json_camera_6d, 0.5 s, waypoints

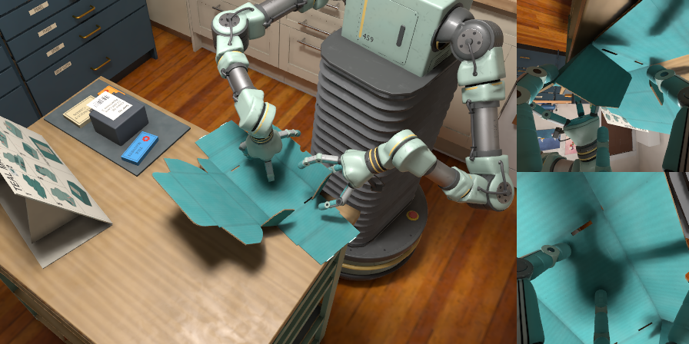R 27 -32 1322, 12 41 91, 94 26 -24, 124, tips 0 -51 146, 95 55 129, -43 21 148. L 153 22 1215, -75 29 60, 14 95 -29, 116, tips 0 66 147, 58 -33 147, -57 -33 146. Base. Camera 1031, -1 -64 -77
{"right": {"position": [0.027, -0.032, 1.322], "rotation": [0.330, -0.877, 0.349, 0.936, 0.256, -0.242], "gripper": 0.124, "thumb": [0.000, -0.051, 0.146], "index": [0.095, 0.055, 0.129], "middle": [-0.043, 0.021, 0.148]}, "left": {"position": [0.153, 0.022, 1.215], "rotation": [0.648, 0.131, 0.750, 0.142, 0.947, -0.288], "gripper": 0.116, "thumb": [0.000, 0.066, 0.147], "index": [0.058, -0.033, 0.147], "middle": [-0.057, -0.033, 0.146]}, "base": [0.000, 0.000, 0.000]}

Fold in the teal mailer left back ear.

{"right": {"position": [0.027, -0.023, 1.332], "rotation": [0.333, -0.877, 0.347, 0.935, 0.260, -0.242], "gripper": 0.124, "thumb": [0.000, -0.051, 0.146], "index": [0.097, 0.057, 0.126], "middle": [-0.043, 0.021, 0.148]}, "left": {"position": [0.152, 0.022, 1.215], "rotation": [0.648, 0.131, 0.750, 0.142, 0.947, -0.288], "gripper": 0.116, "thumb": [0.000, 0.065, 0.147], "index": [0.057, -0.033, 0.147], "middle": [-0.057, -0.033, 0.146]}, "base": [0.000, 0.000, 0.000]}
